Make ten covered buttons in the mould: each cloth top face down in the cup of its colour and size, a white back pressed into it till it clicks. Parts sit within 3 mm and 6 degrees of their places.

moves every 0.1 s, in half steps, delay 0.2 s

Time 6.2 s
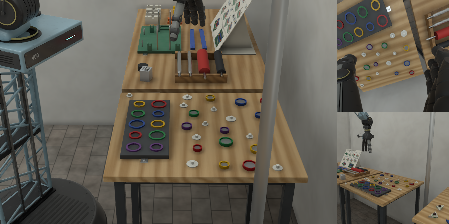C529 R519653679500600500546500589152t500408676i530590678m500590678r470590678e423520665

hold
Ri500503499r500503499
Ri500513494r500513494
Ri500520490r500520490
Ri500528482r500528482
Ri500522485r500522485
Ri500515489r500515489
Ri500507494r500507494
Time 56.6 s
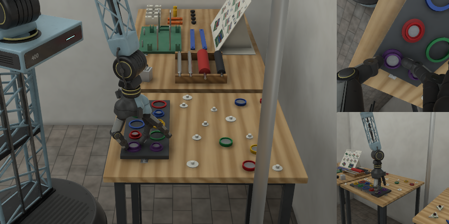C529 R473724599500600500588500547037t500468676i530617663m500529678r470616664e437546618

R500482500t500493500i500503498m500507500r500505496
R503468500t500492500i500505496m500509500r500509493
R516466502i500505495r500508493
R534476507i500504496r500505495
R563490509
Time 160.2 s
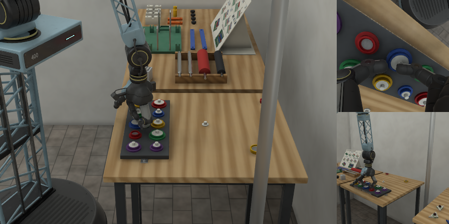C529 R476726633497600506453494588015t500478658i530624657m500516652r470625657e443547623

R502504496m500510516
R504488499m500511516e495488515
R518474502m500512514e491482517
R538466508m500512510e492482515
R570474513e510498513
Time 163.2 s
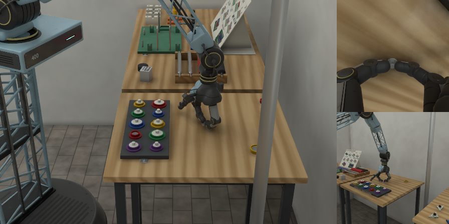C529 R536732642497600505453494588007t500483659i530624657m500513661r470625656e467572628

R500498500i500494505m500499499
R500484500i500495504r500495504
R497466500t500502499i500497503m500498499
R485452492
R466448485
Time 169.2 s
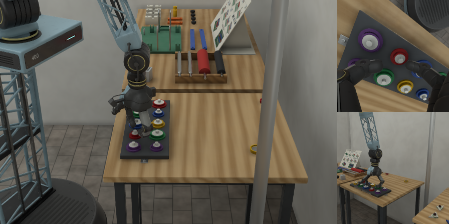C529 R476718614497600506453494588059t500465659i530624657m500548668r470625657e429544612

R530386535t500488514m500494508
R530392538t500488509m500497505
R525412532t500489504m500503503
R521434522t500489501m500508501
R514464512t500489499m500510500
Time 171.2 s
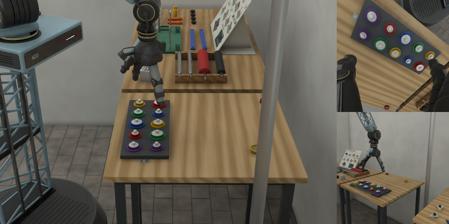C529 R485686625497600505453494588152t500408676i530625657m500591678r470625657e414527627

hold
hold
hold
hold
hold
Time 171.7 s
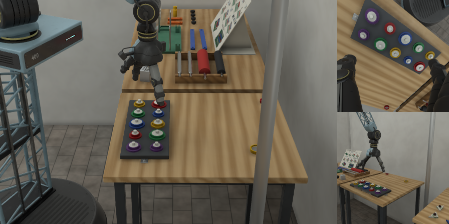C529 R485686625497600505453494588152t500407676i530624657m500591678r470625657e414527627

done
